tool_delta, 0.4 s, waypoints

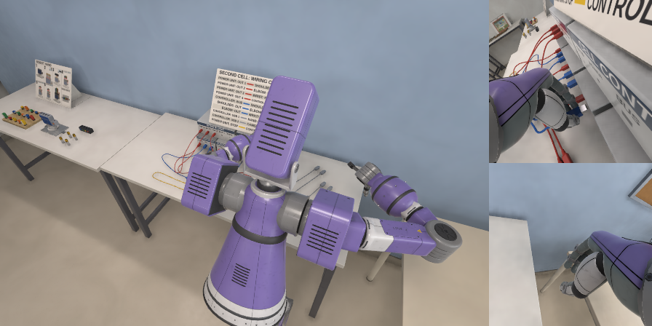R 503 921 764, -2 100 9, 90 -2 43, 25, tips 15 27 124, 24 67 125, 7 66 125, -10 41 66. L -34 1046 1140, 6 99 11, 90 0 -43, 10, tips 15 -33 125, 24 -58 126, 7 -58 126, -11 -43 55. Base. Camera 1113, -2 69 72, 100 3 0

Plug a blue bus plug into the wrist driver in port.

R500500500500500500501t500500500i500499500m500500500r500500500 L499500524500501500490t502487496i499506498m499506497r500500500 B500500500
